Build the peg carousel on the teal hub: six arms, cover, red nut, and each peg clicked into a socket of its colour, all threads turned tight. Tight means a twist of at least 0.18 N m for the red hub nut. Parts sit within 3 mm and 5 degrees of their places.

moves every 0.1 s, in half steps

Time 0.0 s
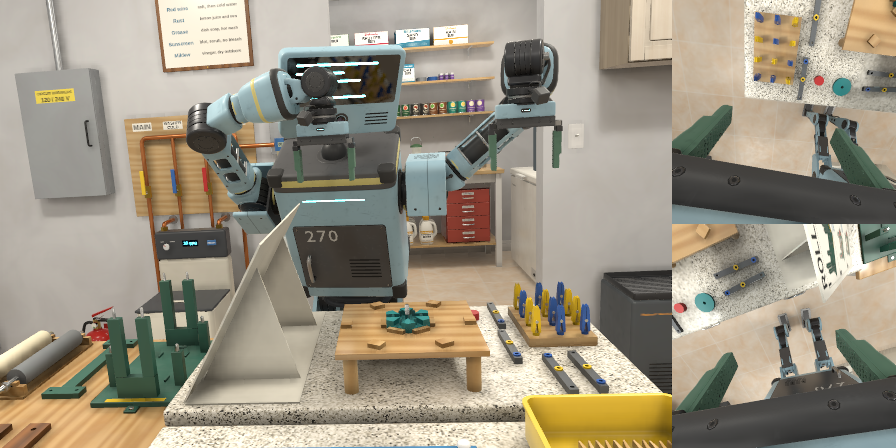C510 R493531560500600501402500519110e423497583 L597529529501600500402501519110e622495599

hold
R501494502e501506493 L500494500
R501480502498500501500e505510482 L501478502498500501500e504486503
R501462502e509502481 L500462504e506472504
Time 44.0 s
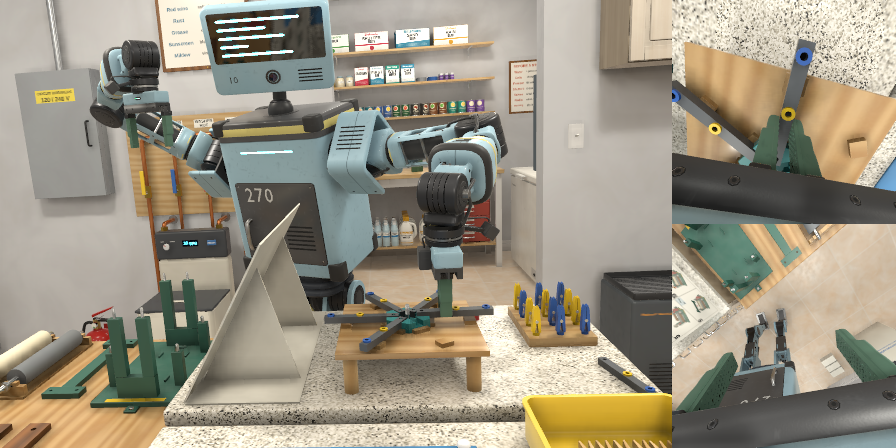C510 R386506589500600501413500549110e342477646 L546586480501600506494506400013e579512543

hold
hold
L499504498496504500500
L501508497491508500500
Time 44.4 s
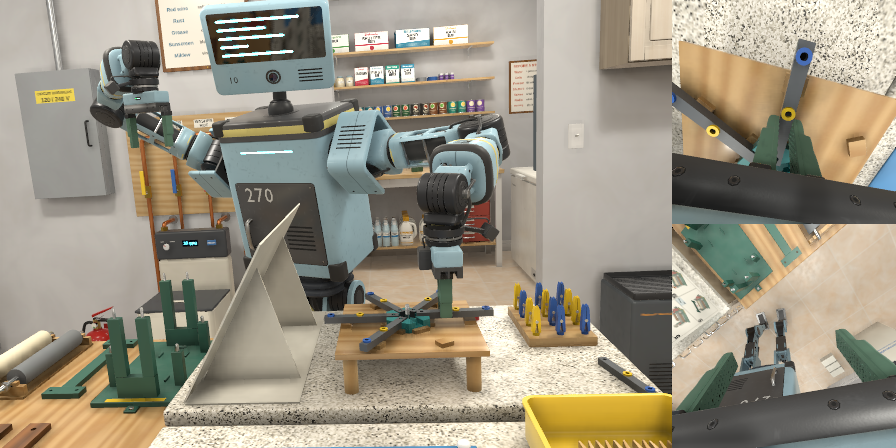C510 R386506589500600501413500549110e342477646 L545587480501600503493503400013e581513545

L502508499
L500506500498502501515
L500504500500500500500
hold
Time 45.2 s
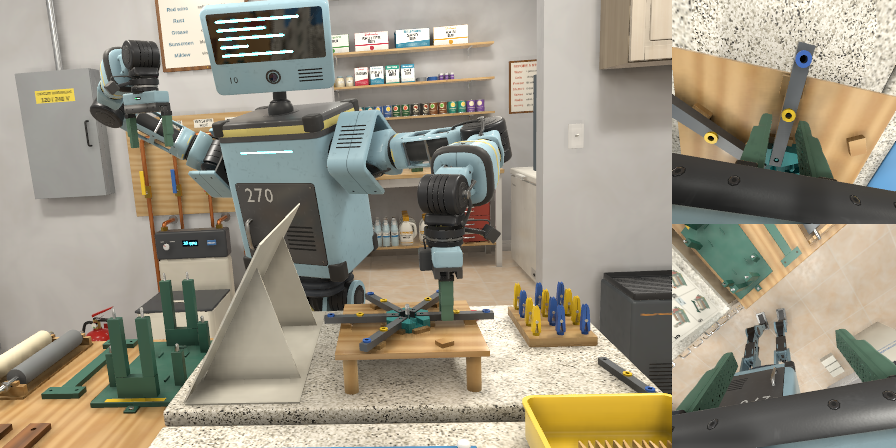C510 R386506589500600501413500549110e342477646 L546586480500600500488500401028e582514546

L550466503500546500500
L578486505500574500503
L592498508500584500500
L592502508500586500500
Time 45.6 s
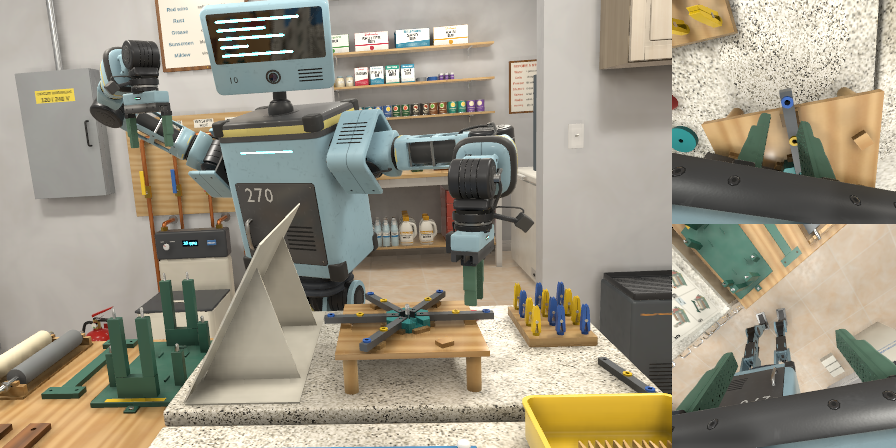C510 R386506589501600501413500549110e342477646 L561581481500600500444500417031e588519553

L589504507501586497500
L587508506501584497500
L586514504500584500500
L580532505500582500500
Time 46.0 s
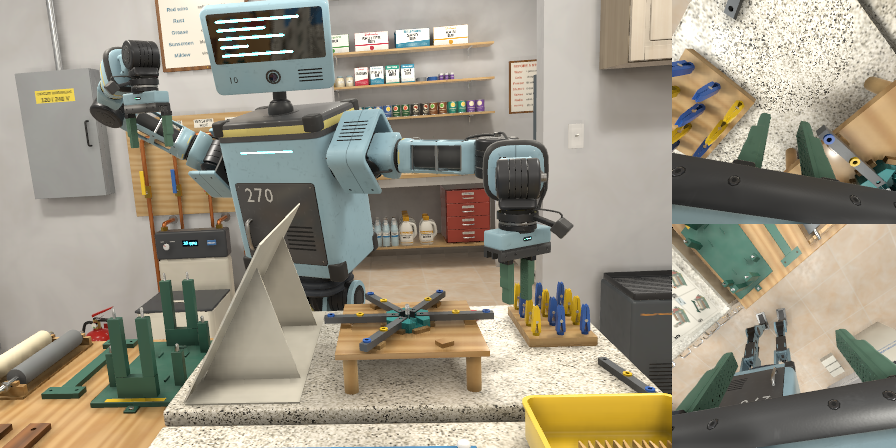C510 R386506589501600501413500549110e342477646 L580583482500600500406500466031e591524558

L563564503499578498500
L540582501499560498500
L517574499500530500500
L504550498
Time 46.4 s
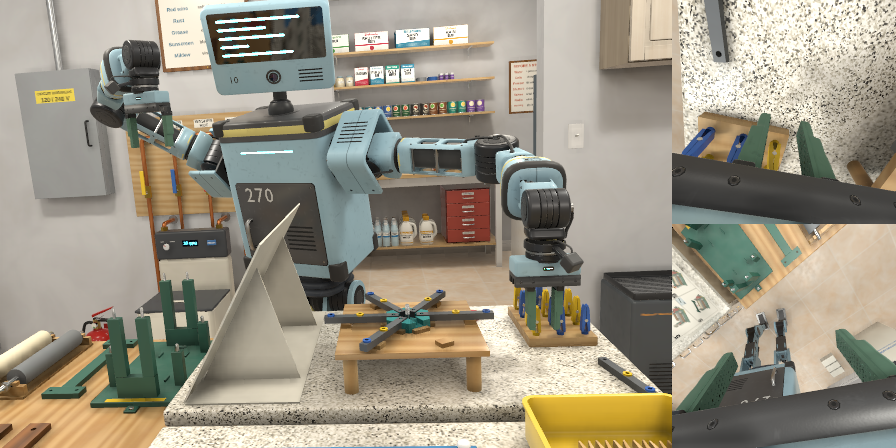C510 R386506589500600501413500549110e342477646 L590598482500600501400500508031e591524557

L500524500
hold
hold
hold
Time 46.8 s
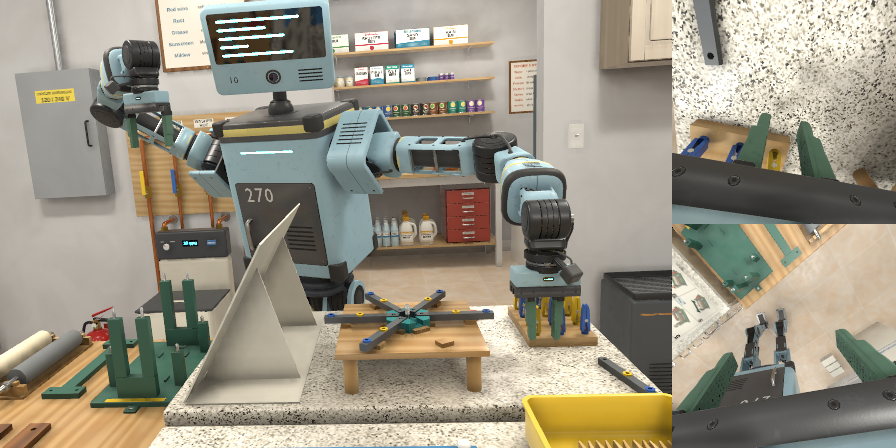C510 R386506589500600501413500549110e342477646 L590601482500600501400500508031e590523556

L491508500
L483518501
L487526501499500498500
L494528501
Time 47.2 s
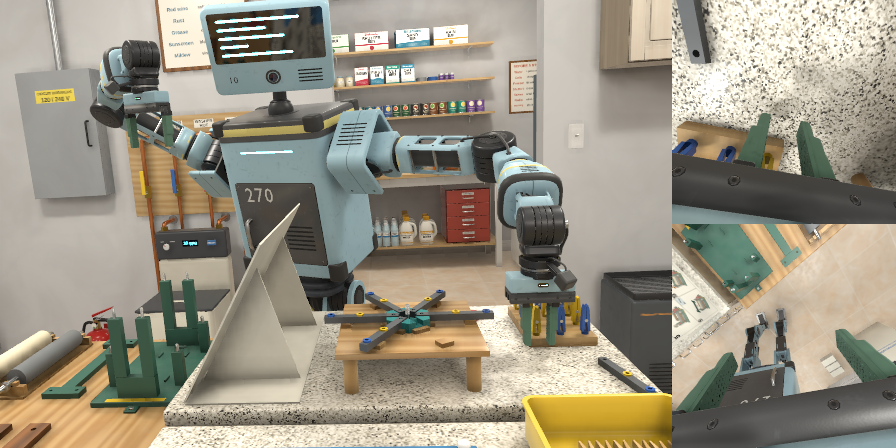C510 R386506589500600501413500549110e342477646 L588605483501600500400501508031e589523555

L498524501
L500518500500500500469
hold
L500502500
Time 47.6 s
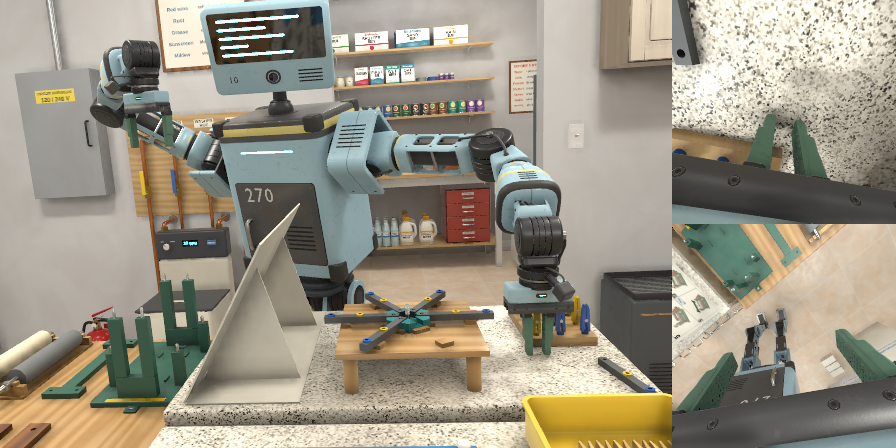C510 R386506589500600501413500549110e342477646 L588608483501600500400501508012e588521553

hold
L500496500
L500474500
L500448500
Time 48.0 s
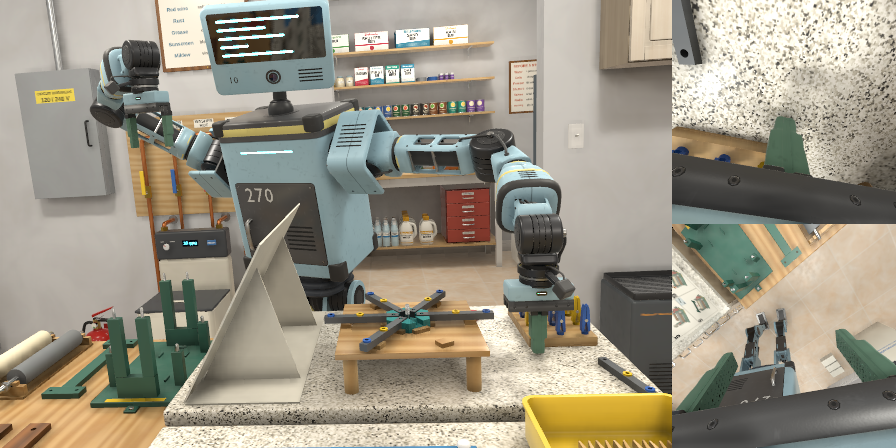C510 R386506589500600501413500549110e342477646 L588606483501600500400501508000e589522554

L501418502e521518530
L501404497500496500500e514510520
L494432474501472502500
L487482453503446501500
